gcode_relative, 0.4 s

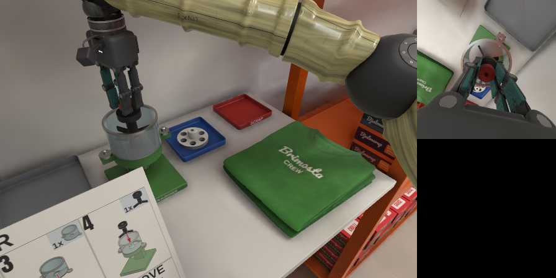R 856 60 259, 0 1 -100, 89 45 0, 30. Base. Camera 314 109 558, 71 -32 -63, -43 -90 -2

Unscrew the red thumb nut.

G91 G1 X0.8 Y-0.8 Z0.2 A-0.3 B-0.6 C44.5 S20.4
